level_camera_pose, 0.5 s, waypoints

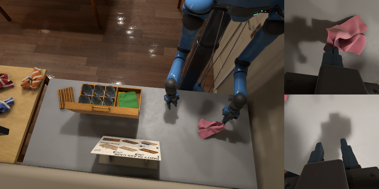R 219 1304 458, 16 93 -34, -91 1 -41, 40. L 574 1289 342, -12 93 -35, -94 0 34, 3. Base. Camera 2255, 0 92 39, 100 0 0
R555826364516593466409501459040 L644822336488593465406500534003 B500500500

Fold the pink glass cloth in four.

L654832337491596472405501532000
